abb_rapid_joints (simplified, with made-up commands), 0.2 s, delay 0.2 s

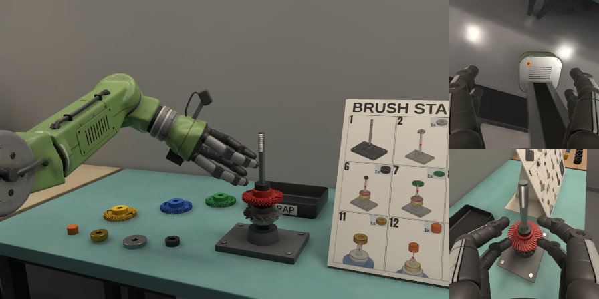R joints 12 -9 50 64 93 100 -53, 504 -503 154, 7 -86 -51, -100 -9 0, 39, tips 18 -28 147, 18 27 147, -18 27 147, -18 -27 147. L joints -4 -60 93 85 105 165 -161, 345 178 166, 0 0 -100, 0 -100 0, 126, tips 18 74 147, 18 -74 147, -18 -74 147, -18 74 147. Torso joints 743. Base. Camera -233 -551 360, 97 11 -23, 11 -99 -4
T_ROB_R: MoveAbsJ [12.5,-8.9,49.6,64.2,93.1,100.2,-52.7], v10, fine, tool0;
T_ROB_R: g_MoveTo 38.9;
T_ROB_R: Set_thumb [18.3,-27.9,147.0];
T_ROB_R: Set_index [18.4,26.9,146.8];
T_ROB_R: Set_middle [-18.4,27.3,146.6];
T_ROB_R: Set_ring [-18.4,-27.5,146.7];
T_ROB_L: MoveAbsJ [-4.2,-59.7,93.5,84.7,105.3,164.5,-160.6], v10, fine, tool0;
T_ROB_L: g_MoveTo 126.1;
T_ROB_L: Set_thumb [18.4,74.0,146.6];
T_ROB_L: Set_index [18.4,-74.1,146.5];
T_ROB_L: Set_middle [-18.4,-74.1,146.5];
T_ROB_L: Set_ring [-18.4,74.1,146.5];
Set_torso [742.6];
Set_base [0.0,0.0,0.0];

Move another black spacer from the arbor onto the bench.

T_ROB_R: MoveAbsJ [16.9,-5.7,46.2,61.6,96.6,93.8,-50.1], v100, fine, tool0;
T_ROB_R: g_MoveTo 16.6;
T_ROB_R: Set_thumb [18.3,-17.0,147.0];
T_ROB_R: Set_index [18.4,16.7,146.8];
T_ROB_R: Set_middle [-18.4,17.1,146.6];
T_ROB_R: Set_ring [-18.4,-16.8,146.6];
T_ROB_L: MoveAbsJ [-4.2,-59.8,93.4,84.9,105.3,164.5,-160.6], v10, fine, tool0;
Set_base [0.1,-0.2,0.0];
